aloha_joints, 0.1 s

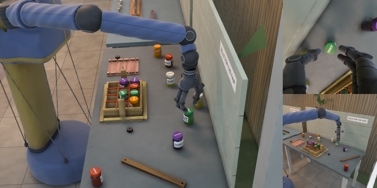R joints 102 24 -127 58 -69 26 -108, 997 -331 117, 0 0 -100, -60 -80 0, 52, tips 0 -38 177, 15 36 178, -15 36 178. Torso joints 694. Base. Camera 1214 -1734 1185, -25 78 -58, 96 27 -6
[1.788, 0.422, -2.212, 1.005, -1.197, 0.455, -1.888, 0.34, 0.000, -0.038, 0.177, 0.015, 0.036, 0.178, -0.015, 0.036, 0.178, 0.694, 0.000, 0.000, 0.000]

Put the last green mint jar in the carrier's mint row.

[1.777, 0.421, -2.212, 1.001, -1.188, 0.448, -1.886, 0.34, 0.000, -0.038, 0.176, 0.015, 0.036, 0.178, -0.015, 0.037, 0.178, 0.694, 0.000, 0.000, 0.000]
